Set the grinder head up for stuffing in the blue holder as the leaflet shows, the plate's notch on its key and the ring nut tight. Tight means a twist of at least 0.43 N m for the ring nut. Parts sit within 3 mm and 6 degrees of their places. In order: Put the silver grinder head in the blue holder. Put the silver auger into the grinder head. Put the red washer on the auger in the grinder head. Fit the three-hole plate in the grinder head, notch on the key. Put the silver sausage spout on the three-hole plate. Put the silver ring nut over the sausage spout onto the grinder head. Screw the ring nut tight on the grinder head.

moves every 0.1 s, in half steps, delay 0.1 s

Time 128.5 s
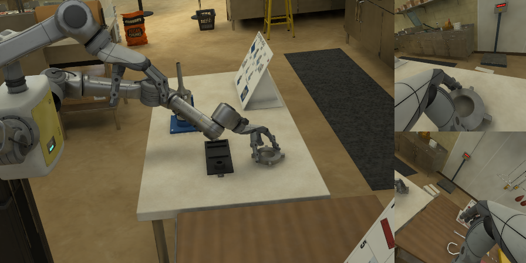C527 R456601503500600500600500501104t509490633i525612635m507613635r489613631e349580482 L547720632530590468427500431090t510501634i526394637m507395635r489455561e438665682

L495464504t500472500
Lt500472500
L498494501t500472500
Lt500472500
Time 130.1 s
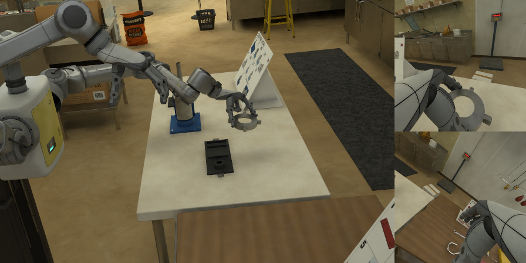C527 R456601503500600500600500501104t509490633i525612635m507613635r489613631e349580482 L526691654530589465423501437089t510501634i526395637m507395635r489453560e427649717

L437432570498508501500t498472499
L437432570497508500500t498472500e439452569
L439432569497508500500t498472500
L439432569500508500500t498472500
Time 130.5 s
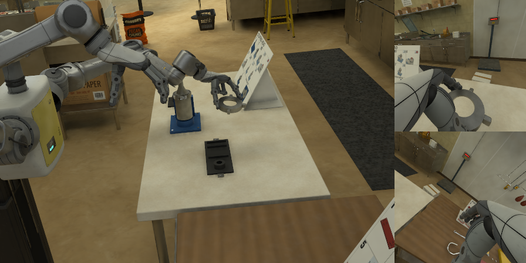C527 R456600503500600500600500501104t509490633i525612635m507613635r489613631e349580482 L513677669529588462419501441088t510500634i526397637m507395635r489453560e414640734

L438432567498506501500t498475500i499505501m501520499
L438432567498506501500t497479499i500503500m500519499
L438438567498508501500t501479493i500516496m499515497
L439438569500508500500t499506499i501498497m499499501r500501502
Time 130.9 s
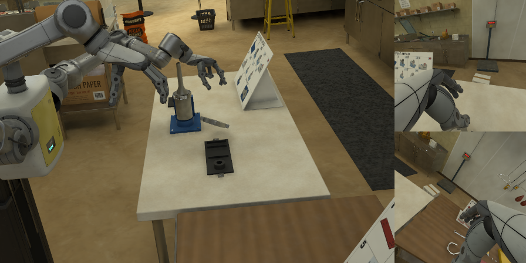C527 R456600503500600500600500501104t509490633i525612635m507613635r489613631e349580482 L500663682528587460417501445048t514475635i524406639m508415634r489453560e399631746

L518520477500498500500t500502500i501482496m499500501r500504511
Lt499506502i501480499m500499502
Lt500499501i500494499m500504501r500502508
Lt500497500i500504500m500504500
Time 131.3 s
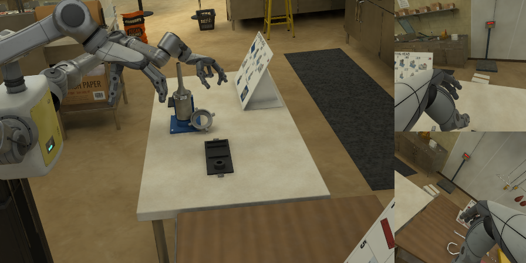C527 R456601503500600500600500501104t509490633i525612635m507613635r489613631e349579482 L501664681528587460417501444051t515474634i526395635m507418635r489457570e398632746

Lt500497500m500505500
Li500505500m500505500
Li500505500m500505500
Lt500499500m500505500
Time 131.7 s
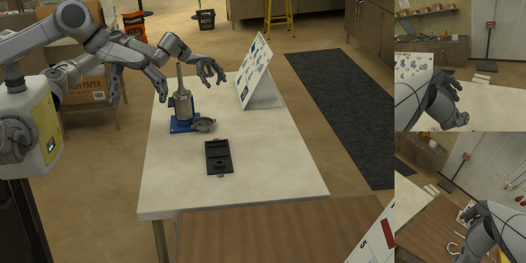C527 R455600503500600500600500501104t509490633i525612635m507613635r489613631e349580482 L500664682528587460417501444042t515471634i525401635m507424635r489457571e398631747

Lt500498500i500505500m500505500
Li500505500m500505500
Lt500498500i500505500m500505500
Lt500498500i500505500m500505500
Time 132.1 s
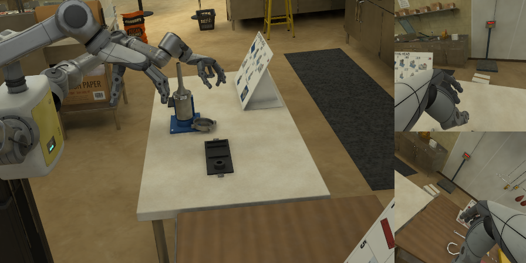C527 R456601503500600500600500501104t509490633i525612635m507613635r489613631e349580482 L501664681528587460417501445034t515469634i525407635m507430635r489457571e398631746

Lt500498500i500505500m500505500
Lt500498500i500505500m500505500
Lt500498500i500505500m500505500
Lt500498500i500505500m500505500
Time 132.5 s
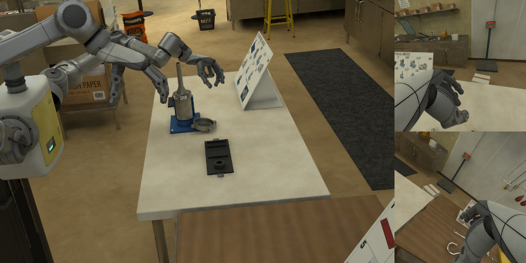C527 R456600503500600500600500501104t509490633i525612635m507613635r489613631e349580482 L501664681528587460417501445026t516467634i525413635m507436635r489457571e398631746

Lt500497500i500505500m500505500
Lt501497500i500505500m500505500
Lt501497500i500505500m500505500
Lt501497500i500505500m500504500
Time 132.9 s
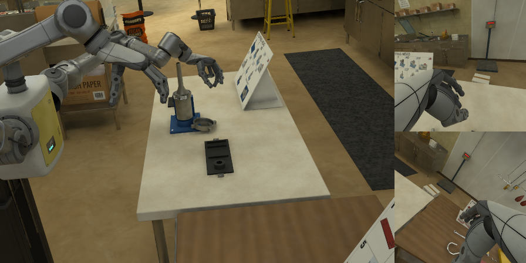C527 R456600503500600500600500501104t509490633i525612635m507613635r489613631e349580482 L501664681528587460417501445017t516464634i525419635m507442636r489457571e398631746

L498498501t501497500i500505500
Lt501497500i500505500
Lt501497500i500505500
Lt501497500i500505500
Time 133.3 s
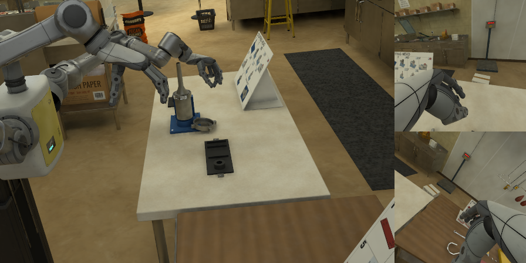C527 R456600503500600500600500501104t509490633i525612635m507613635r489613631e349580482 L501664681528587460417501445009t517460634i525426636m507445636r489457571e398631746

Lt501497500i500505500
Lt501497500i500505500
Lt500497501i500505500
Lt500497501i500505500 B500496500
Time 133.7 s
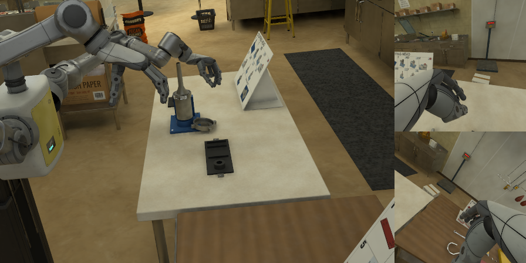C527 R456600503500600500600500501104t509490633i525612635m507613635r489613631e349580482 L501664681528587460417501445002t517457634i525432636m507445636r489457571e398631746

Lt500497500i500506500 B500487500
Li500506500 B500473500
Li500506500 B500460500
Li500506500 B500450500
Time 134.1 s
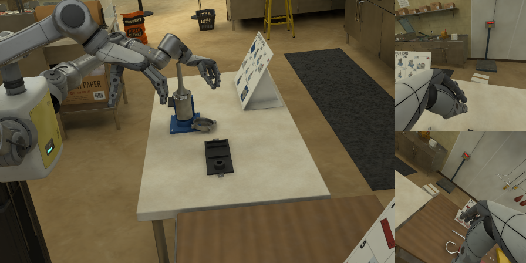C527 R456600498500600499600500501104t509490633i525612635m507613635r489613631e349580476 L501665675528587459417501445000t518455635i525439636m507445636r489457571e398631741

Lt500498499m500501499 B500443500
Lt501489496i499505498m500506497r500500499 B500438500
Lt502482493i498507496m499508495r500500497 B500437500
Lt503474488i497511494m499512493 B500439499
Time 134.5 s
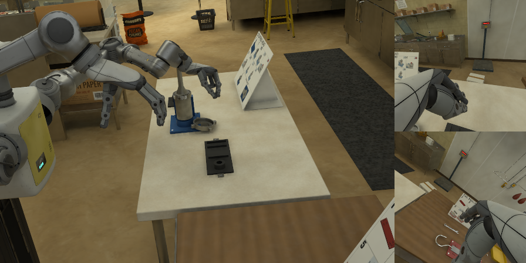C527 R456600471500600500600500501104t509490633i525612635m507613635r489613631e349580453 L502664649528587460417501445000t518453634i525443636m507446635r489457571e398631717

Lt503473487i497512494m498512493r500500497 B500444499
Lt503475488r500500497 B500452500
Lt503475488r500500497 B500463500
Lt503475488r500500497 B500476500
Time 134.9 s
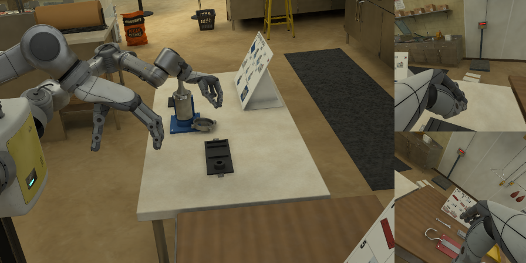C527 R456601447500600501600500501104t509490633i525612635m507613635r489613631e350580429 L502664625528587460417501445000t518450633i525442635m508448634r489457567e399631693

Lt503475488r500499497 B500489500
Lt503476488r500499497
Lt503476488r500499497
Lt503476488r500499498
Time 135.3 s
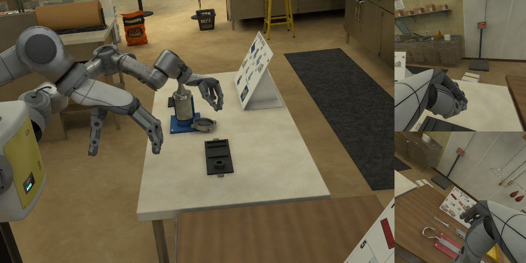C527 R456600444500600500600500501104t509490633i525612635m507613635r489613631e350579423 L502664622528587460417501444000t519450633i525442635m508448634r489456563e398631687

Lt503476488r500499498
Lt503476488r500499499
Lt503476488r500498499
Lt503476488
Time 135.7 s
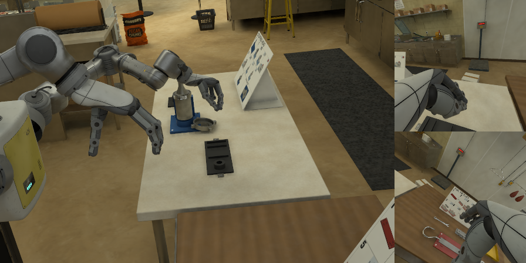C527 R456601443500600500600500501104t509490633i525612635m507613635r489613631e350580423 L502664622528587460417501445000t519450633i525442635m508448634r489455561e399631687

Lt503476488
Lt503476488
Lt503476488
L497502510502498503500t501481491i498509496m498507496
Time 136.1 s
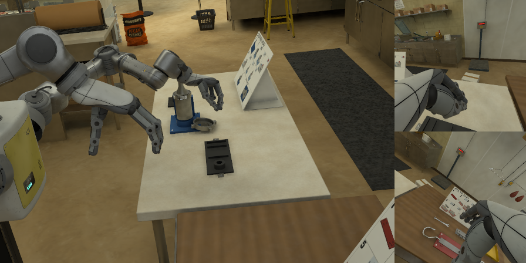C527 R456600444500600500600500501104t509490633i525612635m507613635r489613631e350580423 L502664622528587460417501445000t519450633i525442635m508448634r489453560e399631687

L494510529506494508500t497508502i501487503m499485503r500502504
L492520553511490515500t493539504i504462504m500455505r500503508
L488530573515486521500t492550503i503451501m500445502r500501508
L489534584519484523500t492549499i499463498m499456499r500501506
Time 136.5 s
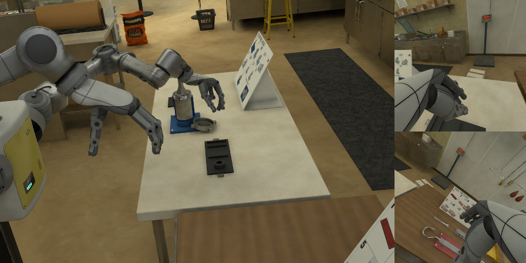C527 R456600444500600500600500501104t509490633i525612635m507613635r489613631e350580423 L501668630523591466420498440034t515470637i528417640m508421639r489456566e398631688

L490536589520484525500t496530495i497480495m499478496r500501504
L489536587519484526500m499492498
L489536587520482528500e511496492
L489536587522482526500e515496489
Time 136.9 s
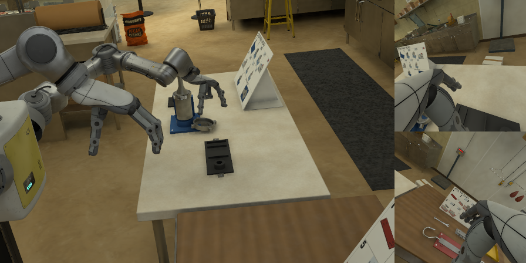C527 R456600444500600500600500501104t509490633i525612635m507613635r489613631e350580423 L498676649508598480429492431103t509509633i525392636m507388635r489457571e397630688

L489536587520484525500
L489538587520484525500
L489538587520484525500
L490538589520482525500
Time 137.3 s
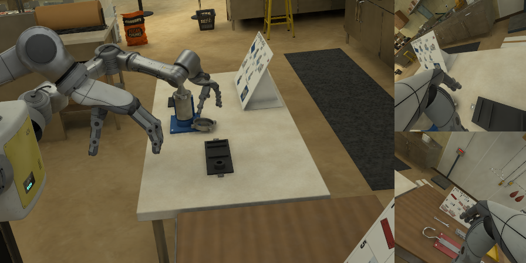C527 R456600444500600500600500501104t509490633i525612635m507613635r489613631e350580423 L495684669491599494439490421104t509510633i525392636m507388635r489457571e400630686

L490540589520482525500
L489540587522484526500e532516477
L491540586522484526500
L492538587522484524500
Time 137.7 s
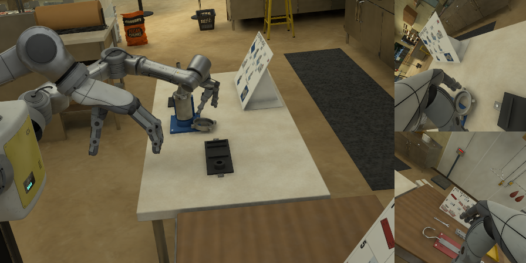C527 R456600444500600500600500501104t509490633i525612635m507613635r489613631e350580423 L492693688472596505452490413104t509510633i525392636m507388635r489457571e405634683

L490540589522484524500
L491544583520484525500
L493552569519484526500
L495554548516486523500
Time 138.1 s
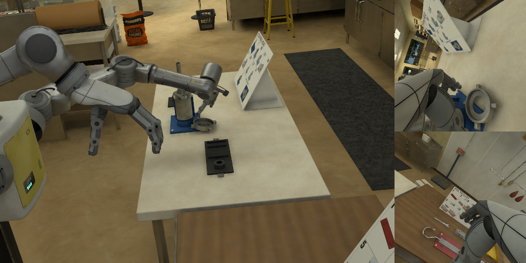C527 R456600444500600500600500501104t509490633i525612635m507613635r489613631e350580423 L490702706453587512465494407104t509510633i525392636m507388635r489457571e413641676

L498546521512490516500
L499532506507494510500
hold
hold
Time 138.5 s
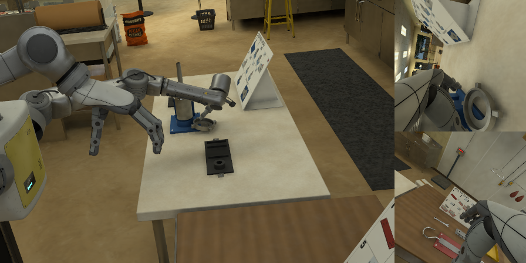C527 R457601444500600500600500501104t509490633i525612635m507613635r489613631e350580423 L489711711442581513472496404104t509510633i525392636m507388635r489457571e423651665

L497498500
hold
hold
hold
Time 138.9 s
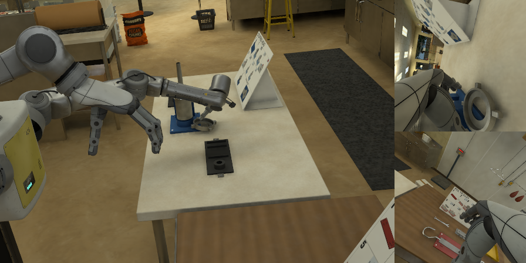C527 R456600444500600500600500501104t509490633i525612635m507613635r489613631e350580423 L489711711442581514472496404104t509510633i525392636m507388635r489457571e424652664

hold
L495498496
hold
hold
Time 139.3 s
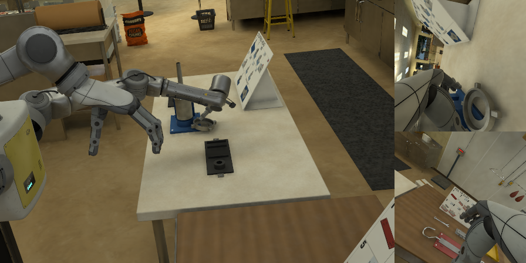C527 R456600444500600500600500501104t509490633i525612635m507613635r489613631e350580423 L489711711443581514472496404104t509510633i525392636m507388635r489457571e424652664

L496498498
hold
hold
L494512499501502502500
L491528501500502503500
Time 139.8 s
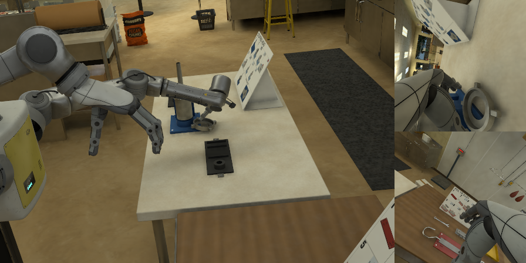C527 R456600444500600500600500501104t509490633i525612635m507613635r489613631e350580423 L489711711443581514472496404104t509510633i525392636m507388635r489457571e423652664

L490538503
L488536501500500503500
L490532500e507518485
L492526499
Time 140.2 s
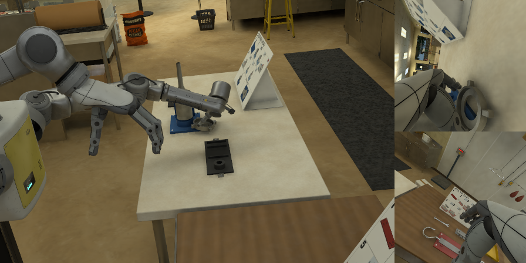C527 R456600444500600500600500501104t509490633i525612635m507613635r489613631e350580423 L488718711441579514471496404104t509510633i525392636m507388635r489457571e424656664

L494514499i501495498
Li501495498
hold
L496498498i501494498
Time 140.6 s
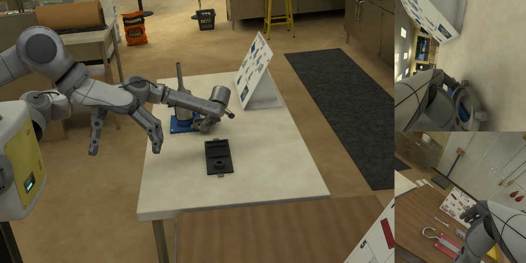C527 R456600444500600500600500501104t509490633i525612635m507613635r489613631e350580423 L488722711441579514471496404104t509510633i525391636m507388635r489457571e424657663

Lt501496501i500496499m500501500
Lt501492501i500501500m500504500
Li500504500m500505500
Lt500499500i500505500m500505500
Li500505500m500505500
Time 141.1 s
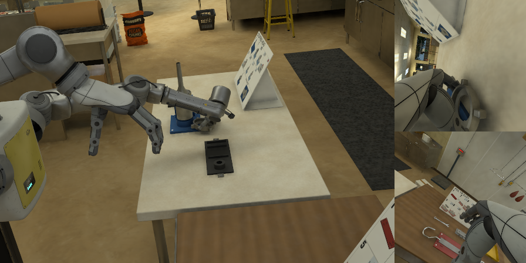C527 R456600444500600500600500501104t509490633i525612635m507613635r489613631e350580423 L488722711441579514471496404098t510505634i526391636m507391635r489457571e424657663

Li500505500m500505500
Li500506500m500501500
Lt500490502i500503501m500503500
Lt501477502i499507501m500508500r500500497
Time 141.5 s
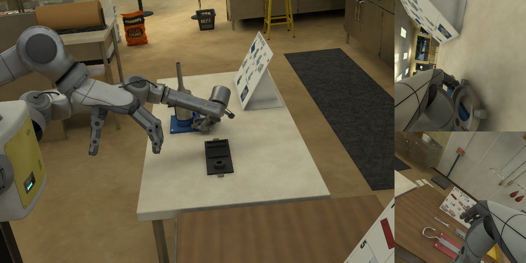C527 R456600444500600500600500501104t509490633i525612635m507613635r489613631e350580423 L487722711441579514471496404095t509508633i526396635m507395635r489457571e424657663

Lt501466502i499513502m500514500
Lt501469501i499516502m500515500r500500497
Lt500471500i499518501m500517499r500500497
L500486497t500471500r500500497
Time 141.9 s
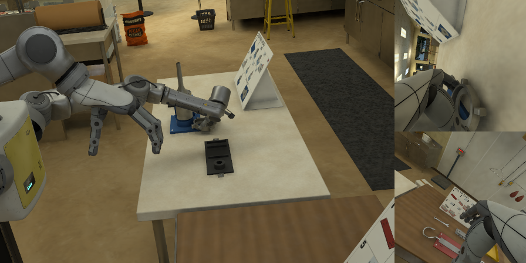C527 R456600444500600500600500501104t509490633i525612635m507613635r489613631e350580423 L487722711441579514471496404090t510502634i526395636m507395635r489457568e424657663

L506468495t500471500r500500497
L511454495t500470500r500499497
L511448492t500470500r500499497
L509452491t500470500r500499497
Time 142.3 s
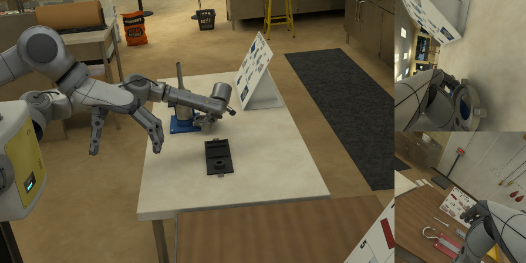C527 R457600444500600500600500501104t509490633i525612635m507613635r489613631e350580423 L489718711441579514471495404090t510502634i526396635m507396635r489456564e425655662

L507458493t500470500
L502472496t500470500r500499498
L499488498t500470500
Lt500470500r499498499
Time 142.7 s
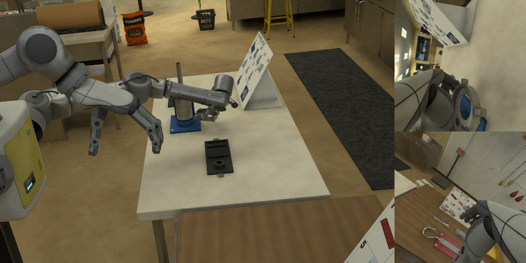C527 R456600444500600500600500501104t509490633i525612635m507613635r489613631e350580423 L492710710441579514471495404090t510502634i526396635m507396635r489455561e427652659

Lt500471500
Lt500471500
Lt500471500
L493494497t500470500
Lt500470500
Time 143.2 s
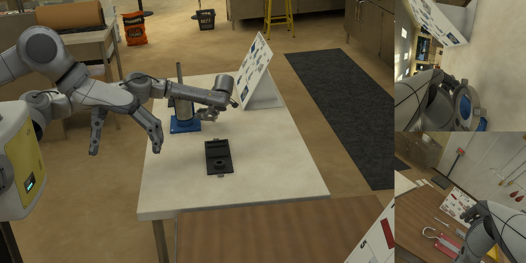C527 R456600444500600500600500501104t509490633i525612635m507613635r489613631e350580423 L492710710441579514471496404090t510502634i526397635m507396635r488453560e427653659

L493494497t500470500
Lt500470500
Lt500471500
Lt500471500
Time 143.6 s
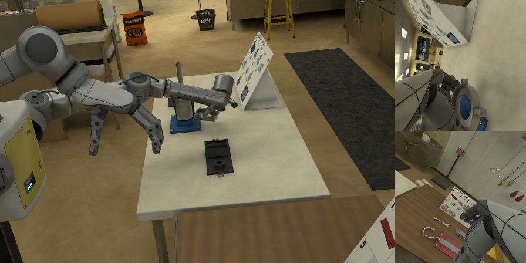C527 R456600444500600500600500501104t509490633i525612635m507613635r489613631e350580423 L491710710441579514471496404090t510502634i526397635m507396635r488453560e426652660

L496486498498502497500t500471500
L494464499495508489500t500470500
L492440499490514480500t500470500
L490426497487518475500t500470500e436434576
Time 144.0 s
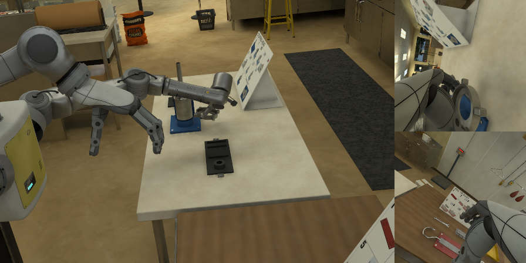C527 R457601444500600500600500501104t509490633i525612635m507613635r489613631e350580423 L492707709444581515468495405090t510502634i527397635m507396635r488453560e423649665

L494424495486520473500t500471500e437438563
L497430490484520475500t500471500e445452550
L503440480482520476500t500471500e448464540
L506452474481520477500t500471500e455472533
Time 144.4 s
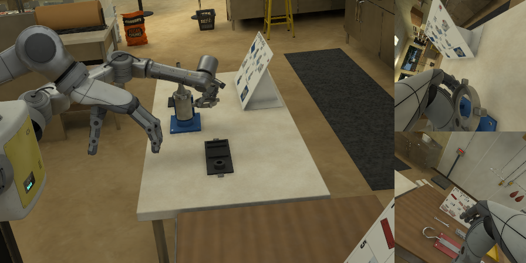C527 R456600444500600500600500501104t509490633i525612635m507613635r489613631e350580423 L492693709462591514454494412090t510502634i527397635m507396635r488453560e409636680

L509460469478520476500t500471500
L513470461476520478500t500471500
L517482455476518478500t500471500
L521494450476518480500t500471500i498517501
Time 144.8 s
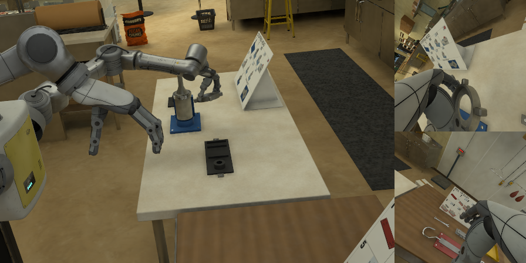C527 R456600444500600500600500501104t509490633i525612635m507613635r489613631e350579423 L495686702480598505440491421090t510502634i526397635m507396635r488453560e399631687

L525502442474518482500t500471500
L529508437473518483500t500471500
L529514434470520482500t500471500
L531516433470520482500t499471500
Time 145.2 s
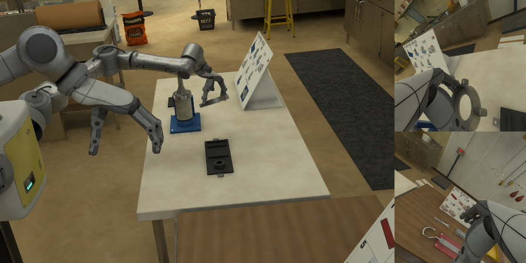C527 R456600444500600500600500501104t509490633i525612635m507613635r489613631e350579423 L501687690492599489429487431090t510502634i526397635m507396635r488453560e396632689

L529516434471518481500t499471500e504518499
L531516433471518481500t499471500e508520497
L531518433471520481500t499471500e514526495
L531518433471520484500t499471500e516528491
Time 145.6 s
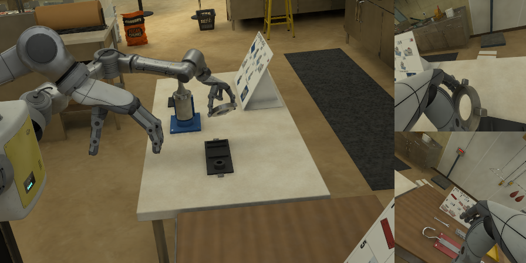C527 R456600444500600500600500501104t509490633i525612635m507613635r489613631e350580423 L509691675502595469418484445090t510502634i526397635m507396635r488453560e397636689

L531518433471518484500t499471500
L532518432471518481500t499471500
L533518434471518481500t499471500
L532520435471518481500t499471500
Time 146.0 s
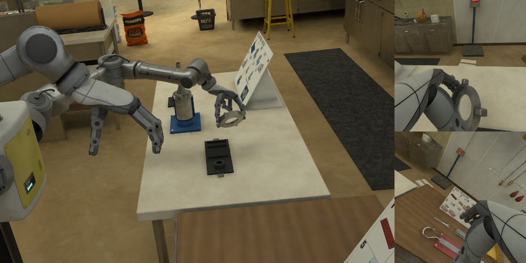C527 R456600444500600500600500501104t509490633i525612635m507613635r489613631e350580423 L516695660507587450409485461090t510502634i526397635m507396635r488453560e400642687

L531520433471518481500t499471500i498517501
L532520432470518482500t499471500m501516499
L532520432470520482500t499471500
L533520434473518483500t499471500
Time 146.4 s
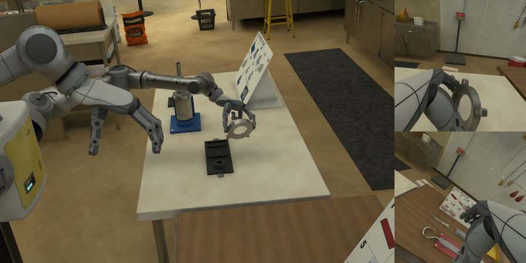C527 R456600444500600500600500501104t509490633i525612635m507613635r489613631e350580423 L524700646509573433403491477090t510502634i526397635m507396635r488453560e406653683

L533522437473518483500t498471500
L529528444472518486500t498471500
L522534455472518488500t498471500
L513538473477514492500t498471500
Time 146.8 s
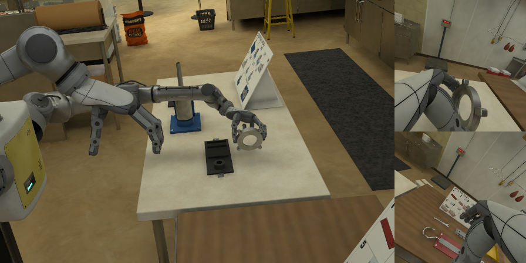C527 R456600444500600500600500501104t509490633i525612635m507613635r489613631e350580423 L531705632506557418400499492090t510502634i526397635m507396635r488453560e415668672

L502532489485510496500t498471500
L496516495492506499500t498471500
Lt498471500
Lt498470500
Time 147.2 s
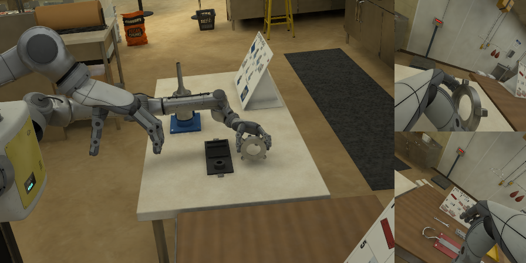C527 R457601444500600500600500501104t509490633i525612635m507613635r489613631e350580423 L533712628501546411400502500090t510502634i526397635m507396635r488453560e422674659

Lt498471500
Lt498471500
Lt498471500
L497496502t498471500
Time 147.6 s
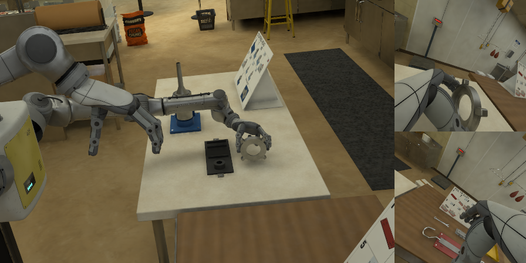C527 R456600444500600500600500501104t509490633i525612635m507613635r489613631e350580423 L533711628501546411400503501090t510502634i526397635m507396635r488453560e422674659

L497494502t498471500
Lt498471500
Lt498471500
Lt498471500
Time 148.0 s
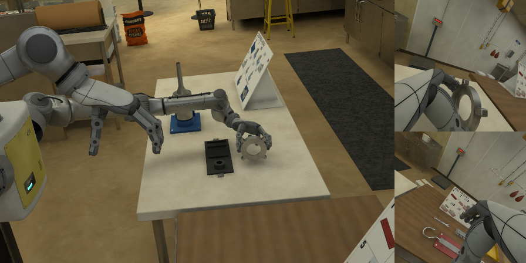C527 R456600444500600500600500501104t509490633i525612635m507613635r489613631e350580423 L533711629501546411400502500090t510502634i526397635m507396635r488453560e423674659

Lt497471500
L494498499497500500500t497471500
L496502498496498501500t497471500
L496504498494498502500t497471500
L496504498t497471500
L495504496496500501500t497471500
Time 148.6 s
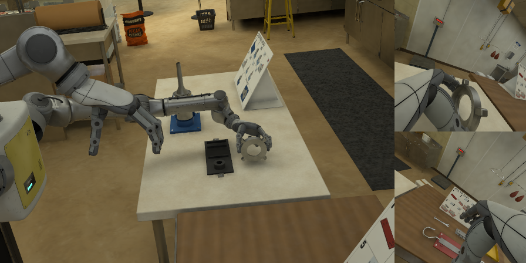C527 R456600444500600500600500501104t509490633i525612635m507613635r489613631e350580423 L533712628501544410400502499090t510502634i526397635m507396635r488453560e423674658

L494502499494500502500t497471500e517490473
L494502499t497471500e516490474
L494502499t497471500e510492480
L494502499t497471500e508496484
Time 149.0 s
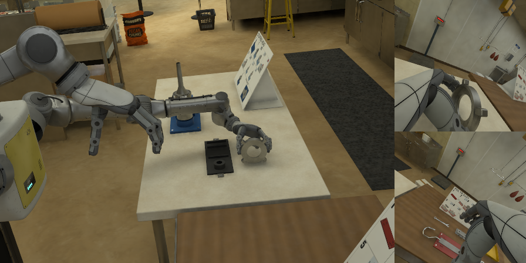C527 R456600444500600500600500501104t509490633i525612635m507613635r489613631e350580423 L534714628501541409400501499090t510502634i526397635m507396635r488453560e425674654

L494500499t497471500e508494484
L494502499t497471500e508494484
L494504499t497471500e508494484
L494496499t497471500e503498493
